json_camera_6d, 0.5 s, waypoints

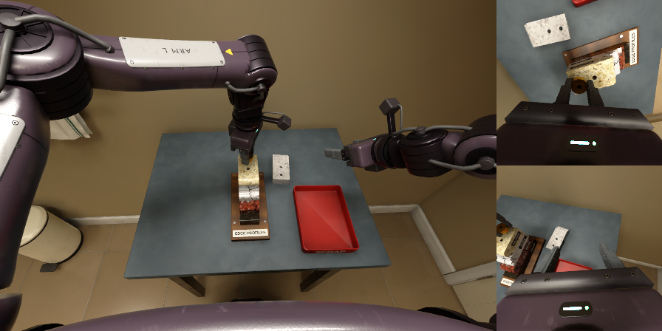R 247 -44 569, -25 -11 96, 93 -28 21, 78. L -2 -28 620, 0 60 80, -34 75 -56, 29. Base. Head -2 53. Camera 635, 0 -60 -80
{"right": {"position": [0.247, -0.044, 0.569], "rotation": [-0.250, -0.953, -0.173, 0.935, -0.284, 0.214], "gripper": 0.078}, "left": {"position": [-0.002, -0.028, 0.620], "rotation": [0.939, 0.275, -0.208, -0.344, 0.752, -0.563], "gripper": 0.029}, "base": [0.000, 0.000, 0.000], "head": [-0.036, 0.925]}

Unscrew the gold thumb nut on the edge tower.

{"right": {"position": [0.247, -0.044, 0.570], "rotation": [-0.250, -0.953, -0.172, 0.935, -0.284, 0.214], "gripper": 0.078}, "left": {"position": [-0.001, -0.028, 0.620], "rotation": [0.717, -0.558, 0.417, 0.697, 0.573, -0.432], "gripper": 0.000}, "base": [0.000, 0.000, 0.000], "head": [-0.035, 0.925]}
